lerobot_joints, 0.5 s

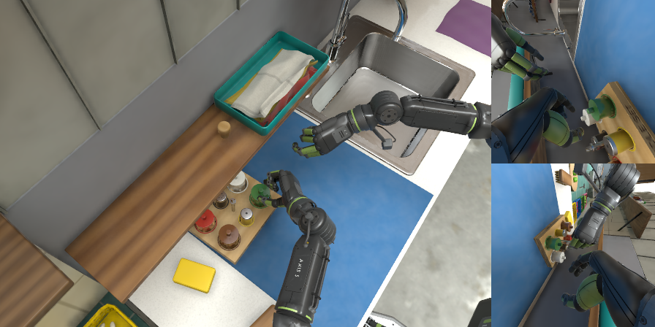R joints 86 57 -84 87 109 -38 -88, 632 -238 183, 75 1 -66, -2 100 0, 43, tips 15 18 125, 24 76 125, 6 76 125, -10 40 66, -21 39 60. L joints 83 9 -91 80 29 -51 3, 641 -77 129, 75 26 -61, -32 95 1, 21, tips 15 -22 124, 15 -72 126, 6 -44 74, -10 -40 66, -22 -39 60. Torso joints 476. Base. Camera 427 283 1038, 29 -38 -88, -79 -61 0
{"right_j1.pos": 86.3, "right_j2.pos": 56.7, "right_j3.pos": -83.7, "right_j4.pos": 87.5, "right_j5.pos": 109.1, "right_j6.pos": -37.6, "right_j7.pos": -87.9, "right_grip.pos": 45, "right_thumb_x.pos": 15.0, "right_thumb_y.pos": 17.9, "right_thumb_z.pos": 124.8, "right_index_x.pos": 23.7, "right_index_y.pos": 75.9, "right_index_z.pos": 125.4, "right_middle_x.pos": 6.2, "right_middle_y.pos": 75.7, "right_middle_z.pos": 125.3, "right_ring_x.pos": -9.8, "right_ring_y.pos": 40.5, "right_ring_z.pos": 65.7, "right_little_x.pos": -21.1, "right_little_y.pos": 39.4, "right_little_z.pos": 59.5, "left_j1.pos": 83.0, "left_j2.pos": 8.9, "left_j3.pos": -91.2, "left_j4.pos": 80.0, "left_j5.pos": 28.8, "left_j6.pos": -51.1, "left_j7.pos": 3.4, "left_grip.pos": 22, "left_thumb_x.pos": 14.8, "left_thumb_y.pos": -22.1, "left_thumb_z.pos": 124.1, "left_index_x.pos": 15.1, "left_index_y.pos": -72.2, "left_index_z.pos": 125.5, "left_middle_x.pos": 6.1, "left_middle_y.pos": -43.6, "left_middle_z.pos": 74.3, "left_ring_x.pos": -9.7, "left_ring_y.pos": -40.1, "left_ring_z.pos": 66.1, "left_little_x.pos": -21.5, "left_little_y.pos": -38.8, "left_little_z.pos": 60.0, "t1.pos": 476.4, "forward.pos": 0.0, "left.pos": 0.0, "turn_left.pos": 0.0}

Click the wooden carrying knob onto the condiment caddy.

{"right_j1.pos": 94.7, "right_j2.pos": 55.0, "right_j3.pos": -88.9, "right_j4.pos": 94.8, "right_j5.pos": 90.5, "right_j6.pos": -35.2, "right_j7.pos": -60.3, "right_grip.pos": 47, "right_thumb_x.pos": 15.0, "right_thumb_y.pos": 16.9, "right_thumb_z.pos": 124.8, "right_index_x.pos": 23.6, "right_index_y.pos": 76.3, "right_index_z.pos": 125.4, "right_middle_x.pos": 6.2, "right_middle_y.pos": 77.5, "right_middle_z.pos": 125.3, "right_ring_x.pos": -9.8, "right_ring_y.pos": 40.4, "right_ring_z.pos": 65.1, "right_little_x.pos": -20.8, "right_little_y.pos": 39.4, "right_little_z.pos": 59.7, "left_j1.pos": 86.0, "left_j2.pos": 21.6, "left_j3.pos": -92.8, "left_j4.pos": 89.9, "left_j5.pos": 35.8, "left_j6.pos": -43.1, "left_j7.pos": -3.9, "left_grip.pos": 26, "left_thumb_x.pos": 14.7, "left_thumb_y.pos": -18.7, "left_thumb_z.pos": 124.1, "left_index_x.pos": 15.2, "left_index_y.pos": -74.8, "left_index_z.pos": 125.6, "left_middle_x.pos": 6.0, "left_middle_y.pos": -43.7, "left_middle_z.pos": 74.5, "left_ring_x.pos": -9.8, "left_ring_y.pos": -40.4, "left_ring_z.pos": 65.7, "left_little_x.pos": -21.3, "left_little_y.pos": -38.8, "left_little_z.pos": 60.1, "t1.pos": 476.2, "forward.pos": 0.0, "left.pos": -0.2, "turn_left.pos": 0.0}
